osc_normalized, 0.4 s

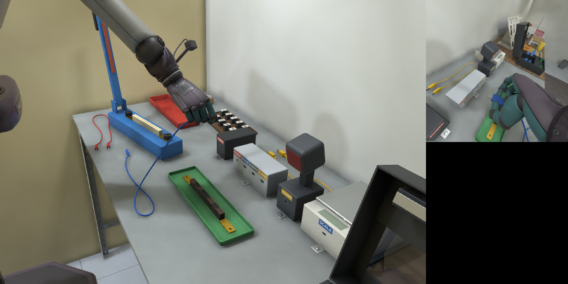R 602 -249 196, 36 8 -93, 21 -98 0, 5, tips 19 33 107, 18 61 108, 6 45 63, -11 43 56, -22 41 51. Base. Camera 239 -1046 583, 39 80 -46, 90 -43 0

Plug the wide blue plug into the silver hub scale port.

[0.106, -0.122, -0.405, 0.008, -0.004, -0.159, 1.00, 0.000, 0.000, 0.000, 0.000, 0.000, 0.000, 0.000, 0.000, 0.000, 0.000, 0.000, 0.000, 0.000, 0.000, 0.000, 0.000, 0.000, 0.000]
